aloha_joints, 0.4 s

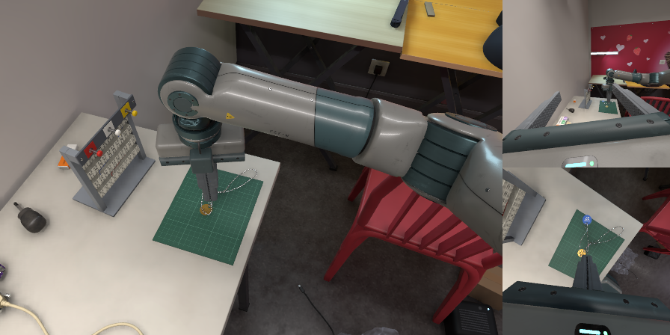R joints 36 50 -29 88 -122 101 -104, 591 -488 63, 0 0 -100, -85 -52 0, 1. L joints 29 18 -7 122 -100 68 -16, 593 47 392, 37 -93 -7, -92 -37 12, 128. Torso joints 755. Camera 357 -200 640, 27 -52 -81, -89 -46 0
[0.512, 0.317, -0.119, 2.135, -1.745, 1.194, -0.287, 1.00, 0.628, 0.881, -0.510, 1.544, -2.129, 1.764, -1.818, 0.01, 0.755]

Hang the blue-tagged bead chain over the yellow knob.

[0.512, 0.317, -0.119, 2.135, -1.745, 1.195, -0.287, 1.00, 0.583, 0.858, -0.465, 1.572, -2.165, 1.773, -1.620, 0.00, 0.754]
